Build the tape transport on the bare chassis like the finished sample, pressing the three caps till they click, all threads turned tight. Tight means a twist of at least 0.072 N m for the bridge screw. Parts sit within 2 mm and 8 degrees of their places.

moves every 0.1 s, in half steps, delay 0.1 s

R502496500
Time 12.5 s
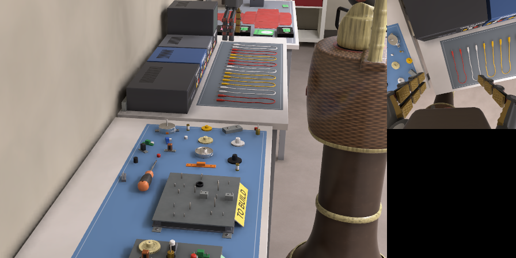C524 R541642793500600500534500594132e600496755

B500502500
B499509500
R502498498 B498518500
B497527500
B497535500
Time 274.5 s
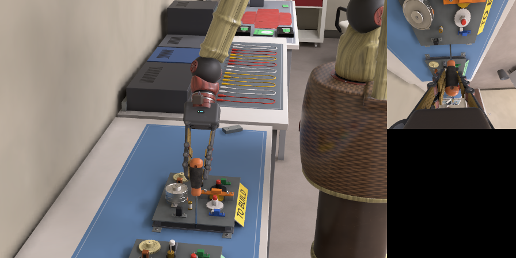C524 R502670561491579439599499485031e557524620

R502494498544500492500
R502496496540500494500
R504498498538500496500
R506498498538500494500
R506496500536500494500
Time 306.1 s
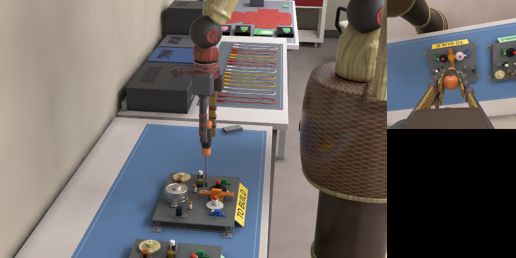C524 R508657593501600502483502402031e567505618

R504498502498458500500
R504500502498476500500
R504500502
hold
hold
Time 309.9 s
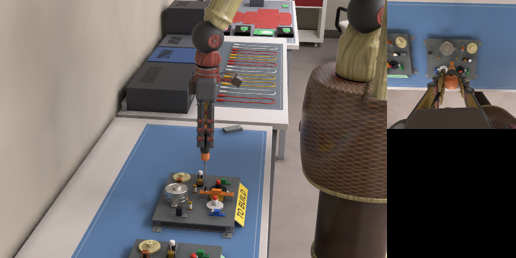C524 R509661592499600500519500598031e566506617

R502504500496622500500
R502504498496622502500
R502504498498622502500
R500504500498622502500
R500504502496622502500
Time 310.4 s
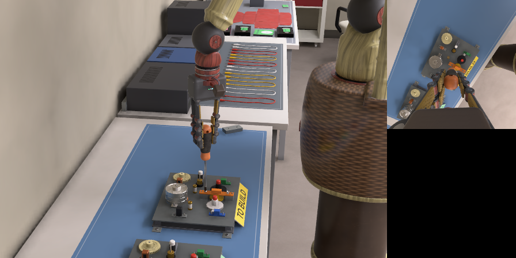C524 R508661592499600502596500528031e566507616

R500504502496622504500
R502504502498620504500
R502504502500610504500
R502504502500570502500
hold
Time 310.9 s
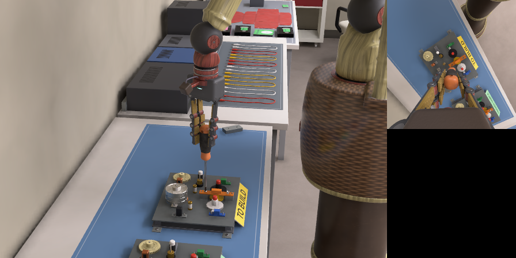C524 R508661592500600502574501433031e565507616

hold
hold
R502496502
R502492502500494504500
R502490500500458502500
R504492500500416502500
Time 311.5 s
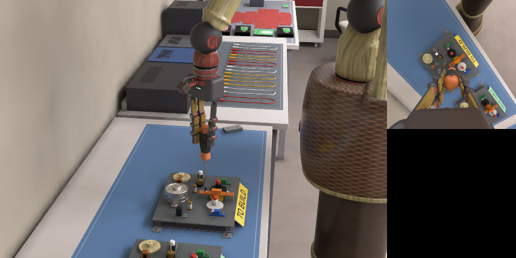C524 R508660592500600502574501433031e565507617

R506494500500390502500
R506496500500380502500
R504496500500378500500
R504496500500378500500
R504496502500378500500
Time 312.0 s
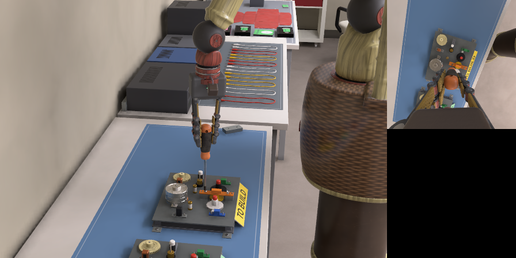C524 R508660592498600501596501528031e566506617

R504496502500378500500
R506496504500378500500
R506498504500378500500
R504498504500378500500
R504496504500378500500
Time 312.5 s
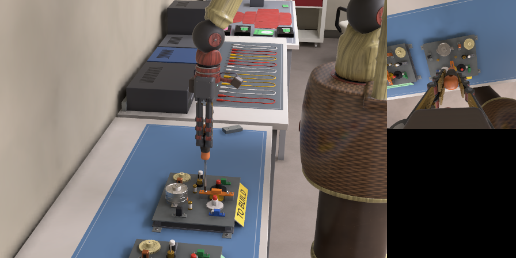C524 R509660592499600499517501599031e566506618

R504496504500378500500
R504496502500378502500
R502496502500378502500
R502496504500378500500
R500496504502378500500
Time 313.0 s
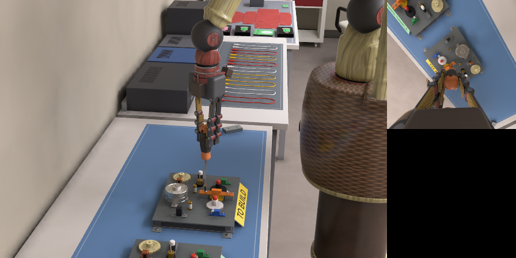C524 R509660593501600499419501559031e566506618

R500496502500378500500
R500496502500378500500
R502496502500380502500
R502496502500384502500
R502498500500394500500
